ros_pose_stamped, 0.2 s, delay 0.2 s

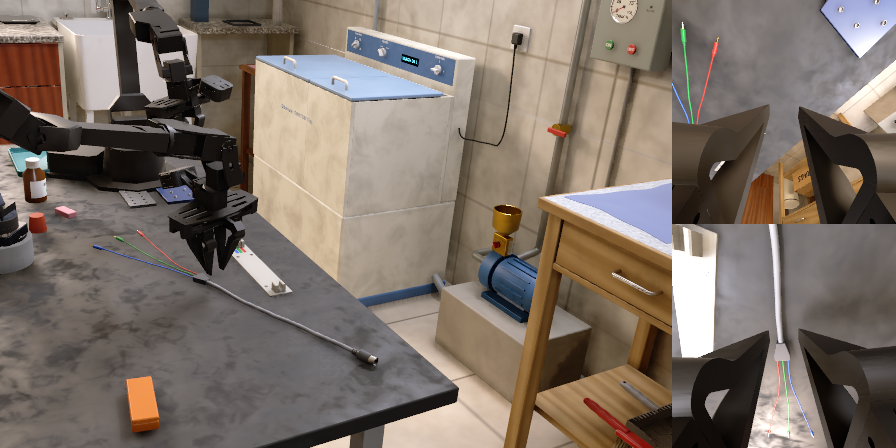R 365 -22 847, -4 8 -100, -56 -83 -4, 24. L 243 248 946, 15 1 -99, 35 94 6, 24. Camera 616 -1035 1346, -6 93 -37, 99 9 7
right_pose: {position: {x: 0.3654, y: -0.0223, z: 0.8466}, orientation: {x: -0.955, y: 0.293, z: 0.031, w: 0.032}}
right_gripper: {position: 0.0244}
left_pose: {position: {x: 0.2433, y: 0.2478, z: 0.9456}, orientation: {x: 0.177, y: 0.981, z: 0.020, w: 0.071}}
left_gripper: {position: 0.0244}

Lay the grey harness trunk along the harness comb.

right_pose: {position: {x: 0.3606, y: -0.0104, z: 0.8257}, orientation: {x: -0.958, y: 0.277, z: 0.036, w: 0.058}}
left_pose: {position: {x: 0.2433, y: 0.2478, z: 0.9456}, orientation: {x: 0.176, y: 0.982, z: 0.020, w: 0.071}}
